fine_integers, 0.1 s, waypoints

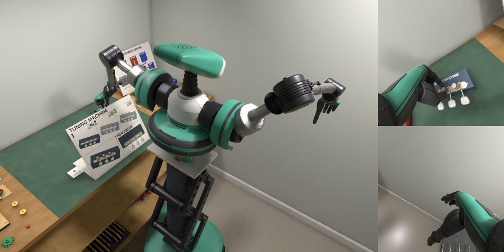R 390 -450 419, 0 0 -100, 100 0 0, 96, tips 15 -12 123, 21 106 124, 4 106 125, -13 107 122, -28 104 102. L 115 775 59, -1 1 -100, 18 -98 -1, 3, tips 15 -34 124, 16 -61 125, 7 -44 64, -10 -41 58, -22 -41 52. Base. Camera -746 -527 1092, 64 44 -62, 60 -80 5
39033,-45049,41860,-22193,-22203,24,9600,1493,-1203,12306,2111,10565,12424,394,10633,12532,-1255,10668,12163,-2816,10435,10223,11452,77456,5867,-31227,-2887,87,304,1468,-3431,12391,1566,-6073,12520,673,-4397,6411,-970,-4051,5756,-2199,-4084,5201,0,0,0

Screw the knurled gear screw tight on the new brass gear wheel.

39053,-45029,41796,-22214,-22205,-3,9600,1492,-1200,12307,2112,10562,12425,393,10631,12533,-1256,10666,12164,-2816,10434,10224,11477,77361,5783,-29956,-9320,104,564,1571,-3309,12382,1553,-6252,12546,661,-4459,6362,-980,-4054,5765,-2175,-4079,5210,4,0,-3
